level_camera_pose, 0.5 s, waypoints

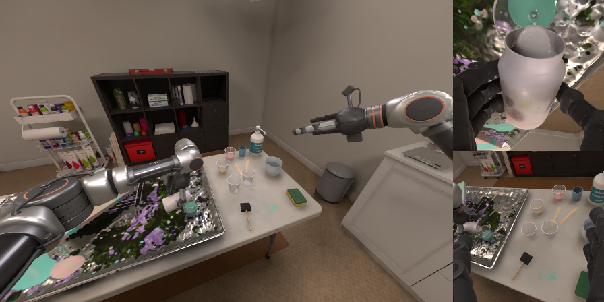R 273 205 467, -64 47 61, 74 16 65, 126, tips 0 -75 145, 23 74 147, 0 74 147, -23 74 147. L -214 518 436, -28 94 -18, 56 0 -83, 54, tips 0 37 145, 23 -33 146, 0 -35 147, -23 -34 147. Base. Camera 654, 0 53 85, 100 0 0
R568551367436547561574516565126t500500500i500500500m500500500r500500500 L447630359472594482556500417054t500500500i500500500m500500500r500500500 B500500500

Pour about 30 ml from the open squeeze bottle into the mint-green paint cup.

L447629360469592478556500417039t500477494i500512498m500513498r500513498
